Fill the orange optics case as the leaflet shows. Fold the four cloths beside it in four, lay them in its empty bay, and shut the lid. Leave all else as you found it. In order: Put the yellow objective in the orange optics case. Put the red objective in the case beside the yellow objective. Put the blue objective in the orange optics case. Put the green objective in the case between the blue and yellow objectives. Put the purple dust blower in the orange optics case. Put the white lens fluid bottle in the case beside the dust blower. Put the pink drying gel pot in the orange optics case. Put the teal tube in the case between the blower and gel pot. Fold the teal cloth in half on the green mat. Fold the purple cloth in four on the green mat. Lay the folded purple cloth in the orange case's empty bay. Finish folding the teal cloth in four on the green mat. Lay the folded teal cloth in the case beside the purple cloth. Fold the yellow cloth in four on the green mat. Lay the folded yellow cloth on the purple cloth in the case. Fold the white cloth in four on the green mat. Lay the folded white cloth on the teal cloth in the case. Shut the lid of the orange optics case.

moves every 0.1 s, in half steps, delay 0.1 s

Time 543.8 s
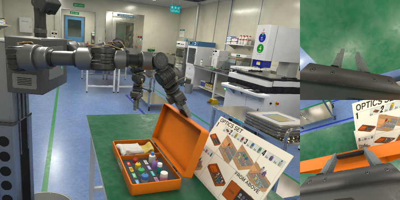C515 R551592529555582517530500405080e453533499 L488630653500600500466500406034e448529687

R466488488502500498500
R458488485
R456488485502500498500
R456490485
R454492485
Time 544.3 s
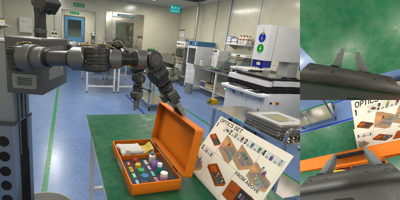C515 R542590526557580518531500405080e449532484 L488630653500600500466500406034e448529687

R454494485502500500500
R454496485502500498500
R454498483502500498497
R454500483
R454502485502500500500e475498459
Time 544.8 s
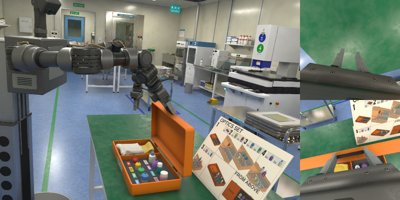C515 R531589522559579519531500405080e443532470 L488630653500600500466500406034e448529687

R454504485
R456506485502500498500
R456508485
R456510485500500498500
R456512485
